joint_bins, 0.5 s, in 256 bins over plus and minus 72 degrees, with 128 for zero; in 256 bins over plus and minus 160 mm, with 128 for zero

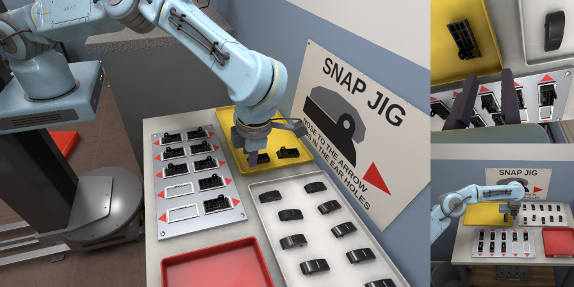R joints 29 72 -39 47 18 82 98, 586 -474 57, 5 -1 -100, -3 -100 1, 31. Torso joints 517. Camera 431 -810 442, 16 72 -68, 97 -23 -2

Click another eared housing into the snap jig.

124 128 129 126 131 127 133 110 128
